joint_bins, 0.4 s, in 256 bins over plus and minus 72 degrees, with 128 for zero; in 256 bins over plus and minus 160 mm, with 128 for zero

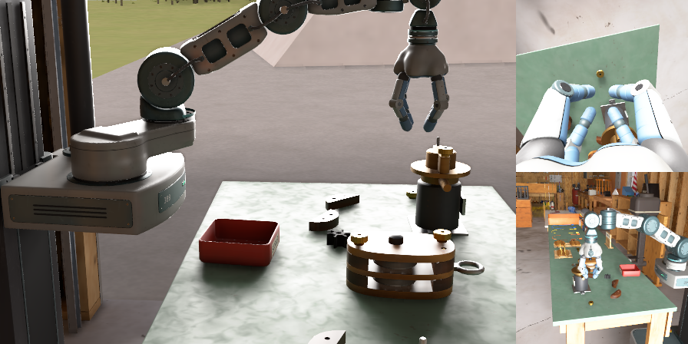R joints -64 49 52 39 16 89 50, 636 259 170, 0 0 -100, 63 -78 1, 39, tips 0 -29 158, 29 0 157, 0 29 157, -29 0 158. Torso joints 576. Base. Camera 549 -1211 449, -16 95 -26, 99 17 0

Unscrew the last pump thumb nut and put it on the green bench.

151 114 118 137 159 130 174 62 128 128 128 128 128 128 128 128 128 128 128 128 128 128 128 128
